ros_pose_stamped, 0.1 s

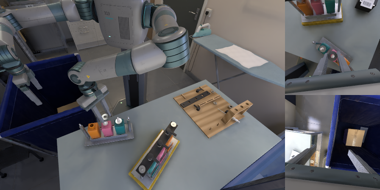R 565 -341 229, 0 0 -100, -70 -71 0, 128. L 581 99 230, 6 20 -98, 96 -30 0, 35. Base. Camera 865 381 789, -64 -20 -74, -30 95 1
right_pose: {position: {x: 0.5650, y: -0.3413, z: 0.2291}, orientation: {x: 0.925, y: -0.381, z: -0.001, w: 0.001}}
right_gripper: {position: 0.1280}
left_pose: {position: {x: 0.5813, y: 0.0989, z: 0.2298}, orientation: {x: -0.800, y: -0.590, z: -0.083, w: 0.064}}
left_gripper: {position: 0.0351}
base: {forward: 0.0000, left: 0.0000, turn_left: 0.000}

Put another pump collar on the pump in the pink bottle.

right_pose: {position: {x: 0.5650, y: -0.3412, z: 0.2291}, orientation: {x: 0.925, y: -0.381, z: 0.000, w: 0.001}}
left_pose: {position: {x: 0.5764, y: 0.0824, z: 0.2049}, orientation: {x: -0.801, y: -0.590, z: -0.084, w: 0.064}}
left_gripper: {position: 0.0292}
base: {forward: 0.0001, left: 0.0000, turn_left: 0.000}
